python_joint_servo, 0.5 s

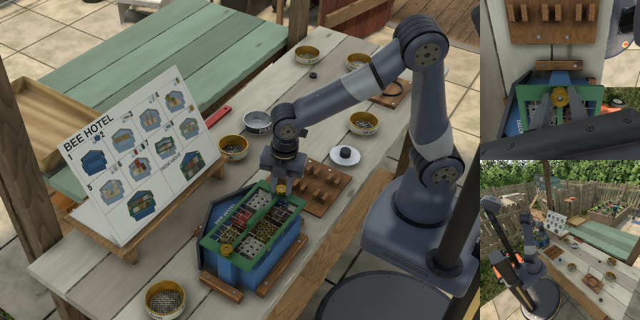R joints -39 24 97 0 59 112, 367 249 137, 0 0 -100, -96 -29 0, 27. Torso joints 509. Base. Camera -117 1115 1139, 43 -60 -67, -81 -58 0
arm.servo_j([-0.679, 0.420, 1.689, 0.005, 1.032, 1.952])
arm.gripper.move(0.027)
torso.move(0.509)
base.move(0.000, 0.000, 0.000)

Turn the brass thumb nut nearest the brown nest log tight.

arm.servo_j([-0.679, 0.416, 1.692, 0.002, 1.023, 2.564])
arm.gripper.move(0.020)
